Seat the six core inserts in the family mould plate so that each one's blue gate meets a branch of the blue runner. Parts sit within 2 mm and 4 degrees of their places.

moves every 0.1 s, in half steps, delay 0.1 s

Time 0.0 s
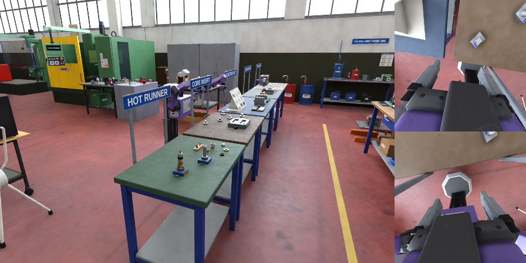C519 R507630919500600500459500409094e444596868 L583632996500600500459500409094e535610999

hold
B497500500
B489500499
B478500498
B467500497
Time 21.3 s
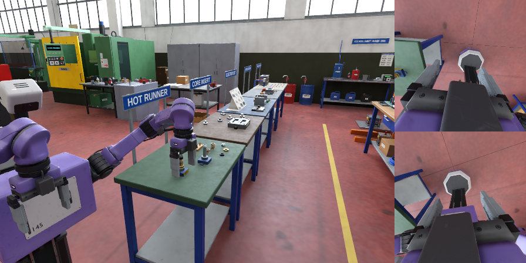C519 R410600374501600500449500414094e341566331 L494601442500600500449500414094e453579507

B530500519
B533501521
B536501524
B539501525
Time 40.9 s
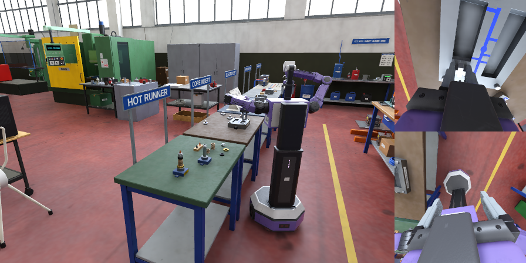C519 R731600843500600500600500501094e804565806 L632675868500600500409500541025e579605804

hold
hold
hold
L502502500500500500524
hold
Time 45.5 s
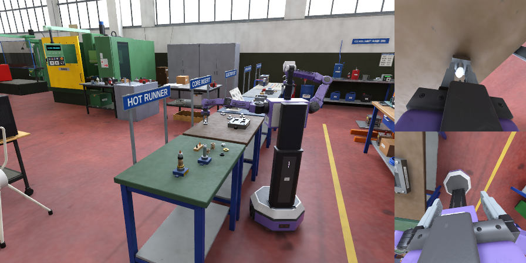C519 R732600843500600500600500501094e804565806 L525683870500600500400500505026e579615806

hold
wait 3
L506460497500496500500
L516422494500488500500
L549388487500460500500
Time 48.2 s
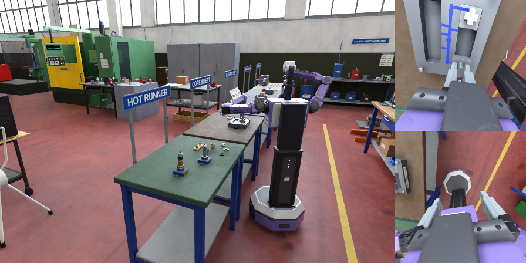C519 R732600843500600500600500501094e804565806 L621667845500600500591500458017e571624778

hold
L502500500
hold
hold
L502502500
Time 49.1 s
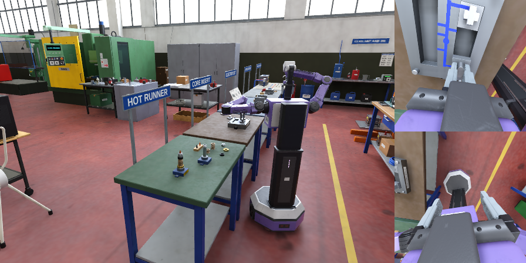C519 R732600843500600500600500501094e804566806 L622671844500600500591500459017e571624778

L500518496
L500520496
L500518498
L500514498
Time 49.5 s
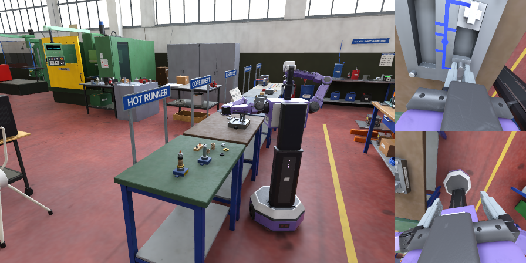C519 R732600843500600500600500501094e804566806 L622674844500600500591500459017e571625777

L500510500
hold
hold
hold
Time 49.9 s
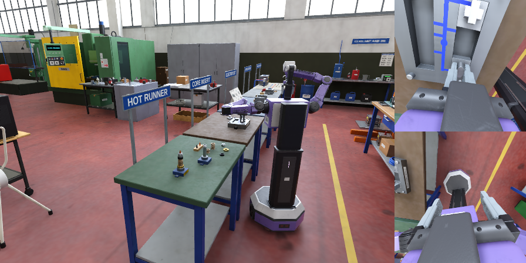C519 R732600843500600500600500501094e804565806 L622676844500600500591500459017e571626777

hold
L500502498500500500533
hold
hold
hold
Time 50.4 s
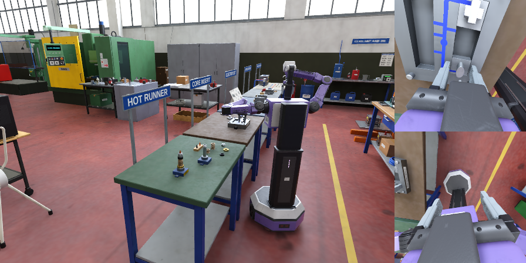C519 R732600843500600500600500501094e804566806 L622676844500600500591500459050e571626777

hold
hold
L500460500
L500416500
L500370500
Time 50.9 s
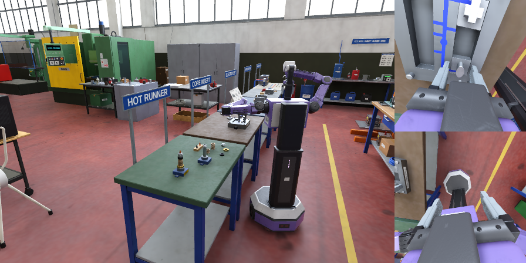C519 R732600843500600500600500501094e804566806 L622675844500600500591500459050e571626777

L500344500
L502334500
L502338500
L502368498
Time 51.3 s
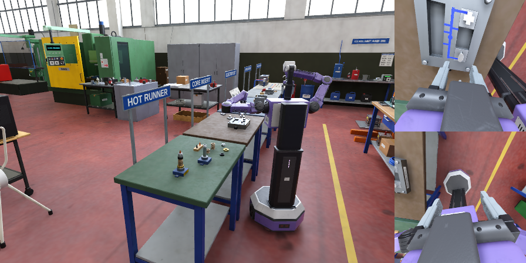C519 R732600843500600500600500501094e804566806 L621653844500600501591500459050e571619780

L502404498
L502444498e505474514
hold
L500490500
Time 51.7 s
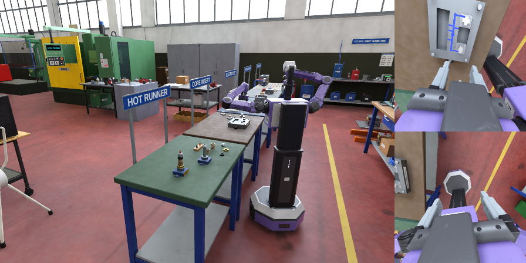C519 R732600843500600500600500501094e804566806 L622636844500600500591500459050e572610783

hold
hold
hold
hold
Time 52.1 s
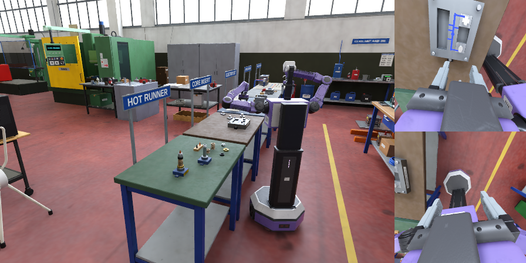C519 R732600843500600500600500501094e804566806 L622635844500600500591500459050e572610783

B506500495
B515500487
B526499477
B537499468
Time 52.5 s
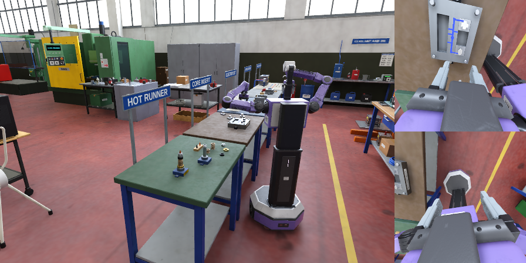C519 R733599845500600501600500498094e805566807 L624634849500600501590500457050e573610788

L505502510 B546498461
R505502508 L505502508 B553498455
B559497449
B564497446
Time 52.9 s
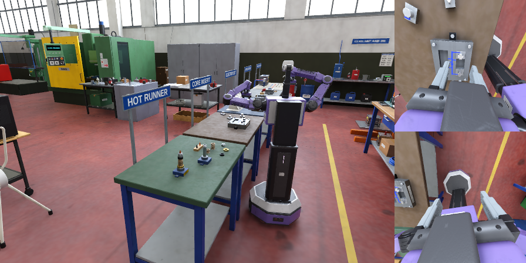C519 R746600863500600500599500486094e811566814 L637635880500600500584500446050e578610822

B566497443
B567497443
B566496443
B563497446
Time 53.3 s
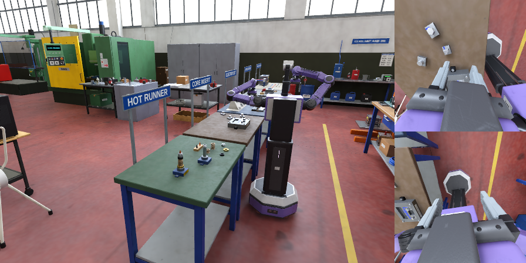C519 R766600883500600500595500469094e822566824 L662635920500600500574500432050e593610872

B557497452
B550498457
B543498463
B534499472
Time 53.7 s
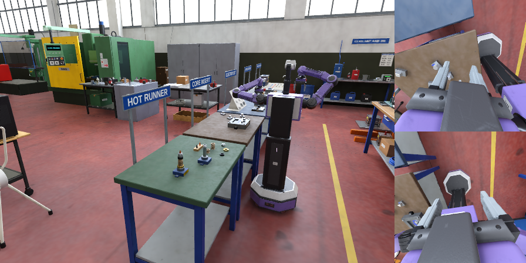C519 R786600897500600500590500455094e832566830 L688635948500600500563500422050e614610913

B523499481
L496498496 B512499490
R493498493 B503499498
B500499504
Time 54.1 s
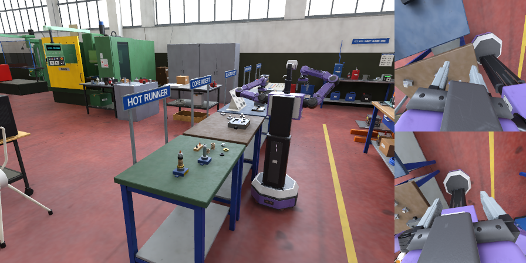C519 R793600902500600500587500451094e837566833 L698635958500600500559500419050e625610929

L495498494 B499499510
R500500502 B500499516
B500499522
L498500502 B500499527
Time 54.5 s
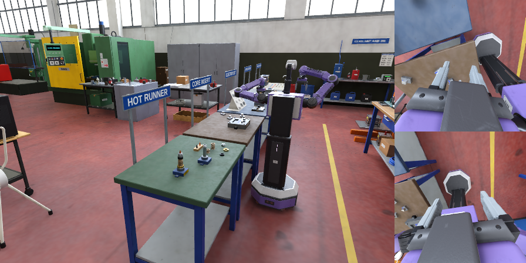C519 R790600903500600501589500454094e837566836 L693635955500600500562500422050e622610926

B500499533
R496498498 B500499538
B500499543
B500499548
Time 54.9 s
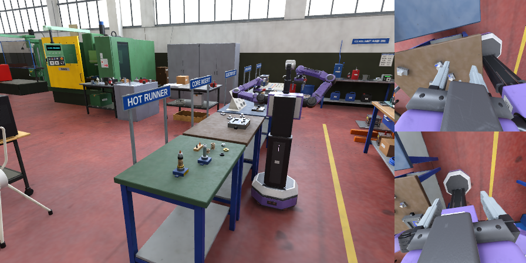C519 R783600910500600500593500464094e837566847 L681635951500600500570500428050e614610915

B500499553
B501499557
L498500498 B501499561
B500499565
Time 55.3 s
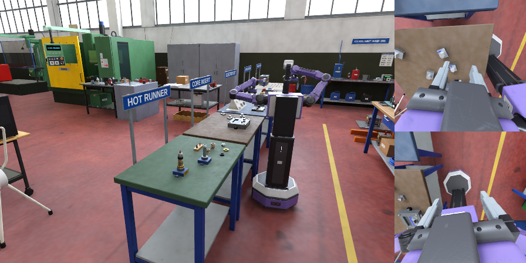C519 R771600918500600500598500479094e834566864 L663635942500600500581500441050e603610896

B500499569
R498500498 B501499571
B501499574
B500499578
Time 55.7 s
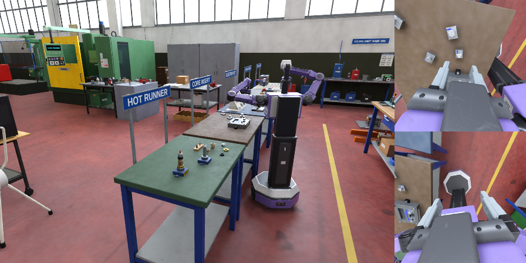C519 R753600925500600500600500501094e827566885 L643635927500600500591500459050e594611870

B500499580
B501499581
L500500498500498500500 B501499583
B501499585
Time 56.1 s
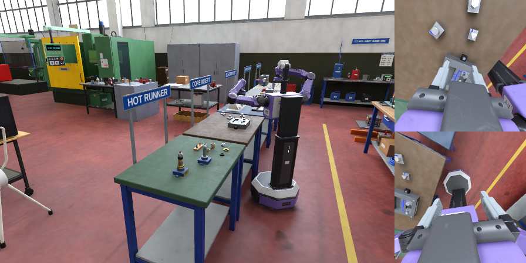C519 R731600929500600500597500525094e813566908 L624635903500600500598500482050e591611837

B501499586
B501499586
B501499586
B501499586
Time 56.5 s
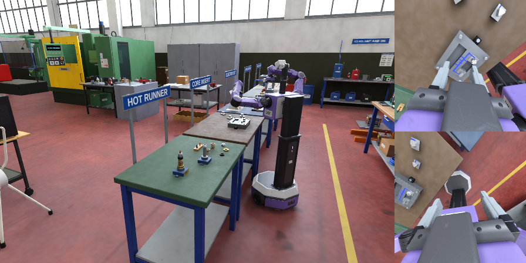C519 R708600927500600500587500549094e792565928 L611635875500600500600500509050e596611802

B501499585
B501499584
B501498583
B501498582
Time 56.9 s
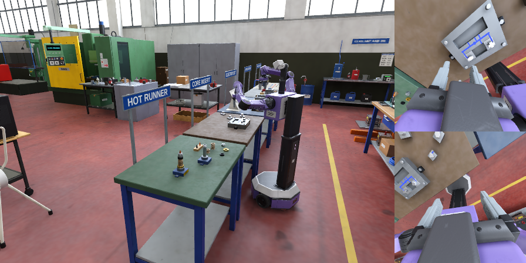C519 R686600919500600500572500570094e768565941 L606635844500600500594500534050e610611770

B502498579
B502498576
B501498574
B501498571
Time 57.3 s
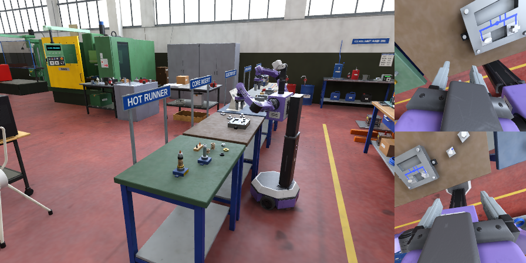C519 R668600907500600500553500585094e742565948 L608635815500600500583500556050e630611744

L502498500 B502498566
B502498563
B501498560
R500500502 B501498555
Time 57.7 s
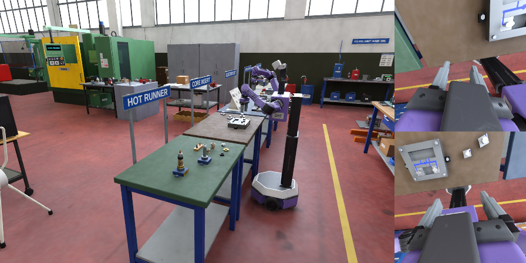C519 R656600894500600500535500594094e719565949 L616635792500600500570500571050e652611726

B501498550
B501498546
L500500502 B501498541
R500500502 B501498536
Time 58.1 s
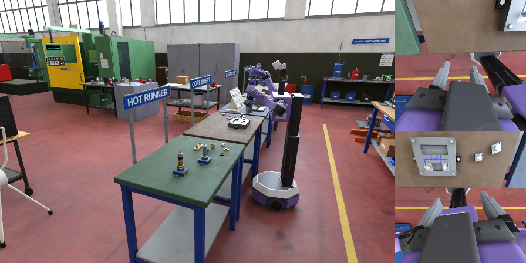C519 R649600883500600500521500598094e702565946 L624635776500600500559500581050e670611715

B501498531
L500500502500502500500 B500498526
B500498520
B500498514
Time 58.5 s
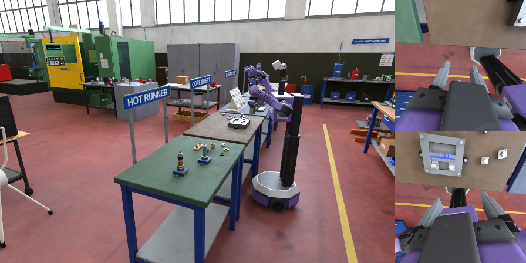C519 R645600876500600500512500599094e692566944 L630635767500600500552500586050e683610711

R502500502 L498500502 B500498508
L498500502
R500500502
hold
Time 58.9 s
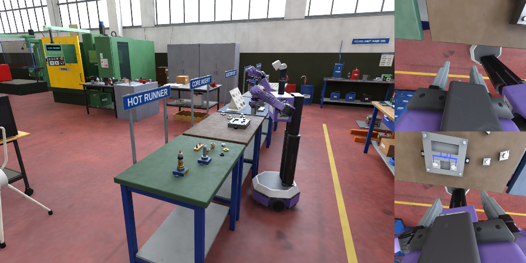C519 R645600874500600500510500599094e689566943 L631635765500600500550500586050e686610709

hold
R500502502500498500460 B500500500
R501510510500494500460
R498524524500484498471
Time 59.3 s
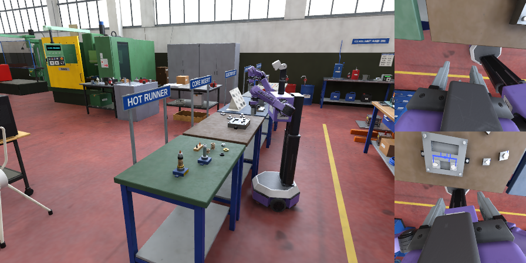C519 R644600875500600500510500600064e689566943 L631635765500600500551500586050e686610709

R497556557500466498500
R497588589500444498500
R495616617500428500500e508618606
R495632633500416500500e521640609
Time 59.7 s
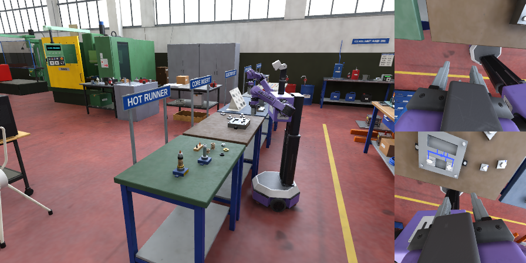C519 R644609883500600500490500599050e689572950 L631635765500600500550500586050e686610709

R493640639500412500500e538648601
R494642641500410500500e557646587
R496642641502410502500e575638571
R496642641502410502500
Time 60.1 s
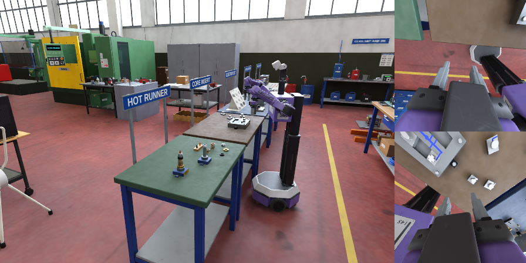C519 R642631905500600499445501584050e693594966 L631635765500600500550500586050e686610709

R496642643502410502500
R496642643502412500500
R495638637502414500500
R496632627502420500500
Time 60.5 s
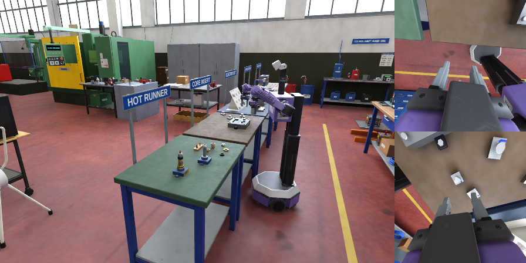C519 R641653927500600499413501549050e707613974 L631635765500600500550500586050e686610709

R496614605502434502500
R498594581502450502500
R499564552502468502500
R499538530
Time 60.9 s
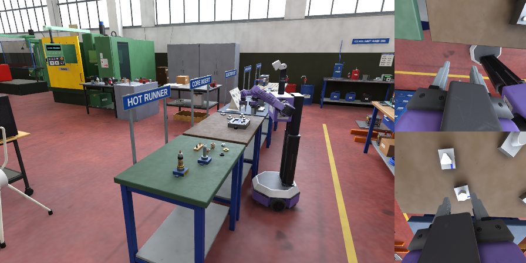C519 R640671943500600499401500516050e718620975 L631635765500600500550500586050e686610709

R499518514
R499508506
R498504502500498500500
hold
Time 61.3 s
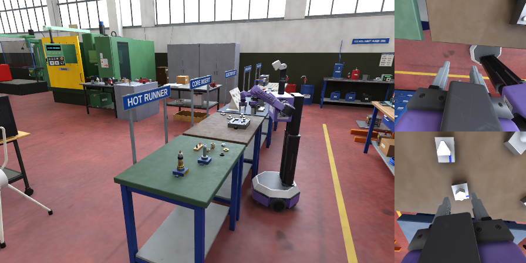C519 R640674946500600500401500511050e719621975 L631635765500600500550500586050e686610709

R500500500
hold
R500502500
R500516500
R500532502500500500490
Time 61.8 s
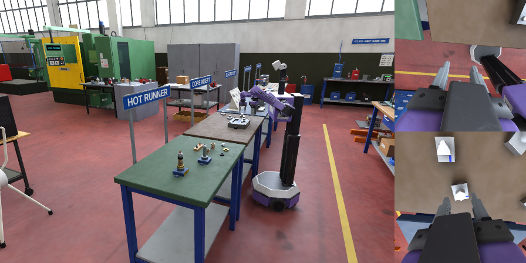C519 R640675946500600500400500510050e719620975 L631635765500600500550500586050e686610709

R500542502
R500542500500500500488
R500534500
R500524500
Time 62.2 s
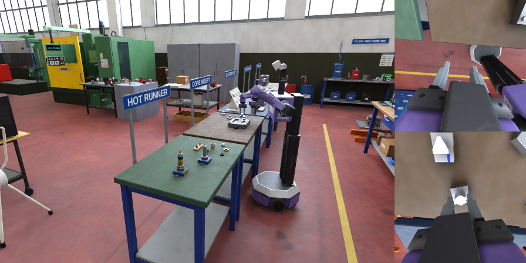C519 R640681946500600500400500510033e719621975 L631635765500600500550500586050e686610709

hold
R500506500
hold
R500500500500500500467
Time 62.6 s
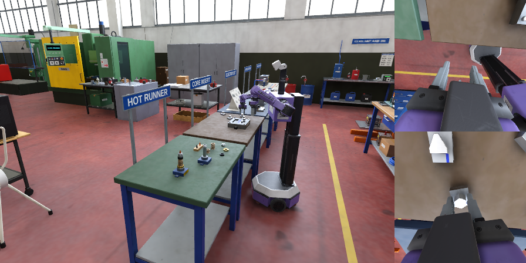C519 R640683946500600500400500510033e719621975 L631635765500600500550500586050e686610709

hold
hold
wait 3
R498462496500496500500
R495422488500488500500
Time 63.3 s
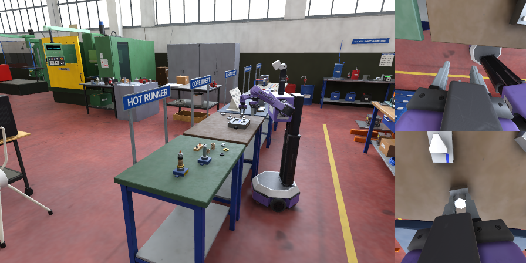C519 R640683946500600500400500510026e719621975 L631635765500600500550500586050e686610709

R484388463500460502500
R476378436500428502500
R465398409500398500500
R457426392502378500500
